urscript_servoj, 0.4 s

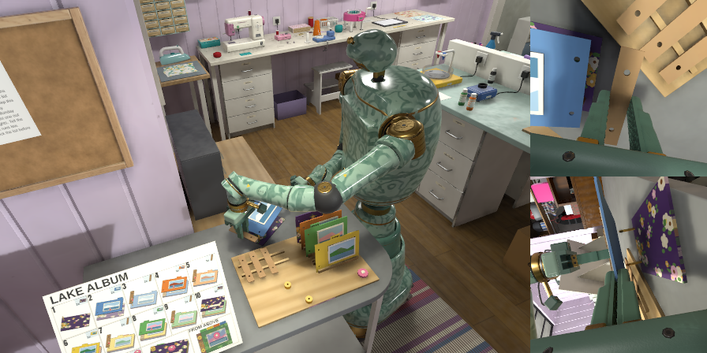R joints 5 0 -51 104 -36 -37 -42, 434 101 71, 87 47 -18, -12 -15 -98, 1. L joints 80 28 -79 65 109 -105 27, 589 221 73, -1 -1 -100, 66 75 -1, 21. Torso joints 342. Base. Camera 566 1094 936, -7 -81 -59, -99 13 -7
servoj([0.0841, -0.0063, -0.8818, 1.8155, -0.6268, -0.6444, -0.7287]) # right
rq_move(252) # right
servoj([1.3947, 0.4959, -1.3755, 1.1285, 1.8986, -1.8259, 0.4688]) # left
rq_move(206) # left
set_torso([0.342])
set_base([0.000, 0.000, 0.0000])

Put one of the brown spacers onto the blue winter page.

servoj([0.0927, -0.0268, -0.8775, 1.7752, -0.6545, -0.6231, -0.7147]) # right
rq_move(255) # right
rq_move(255) # left
set_base([0.000, 0.000, 0.0005])
